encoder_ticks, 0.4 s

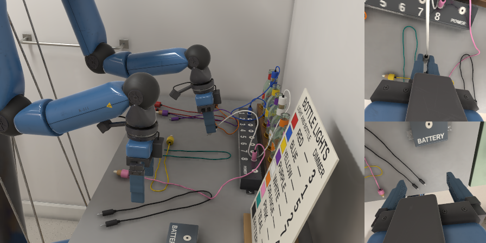R joints 6 0 114 0 -113 -6, 420 -251 157, 0 0 -100, 0 -100 0, 94. L joints -14 13 91 -4 -91 15, 556 115 132, 23 1 -97, 3 -100 0, 13. Torso joints 767. Base. Camera 582 -996 675, -9 90 -43, 99 12 3
2117,2046,3342,2051,757,1979,94,1893,2199,3084,2007,1008,2219,13,767,0,0,2048

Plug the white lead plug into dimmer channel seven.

2117,2046,3341,2051,758,1979,94,1943,2194,3030,1976,1316,2170,0,767,0,0,2048
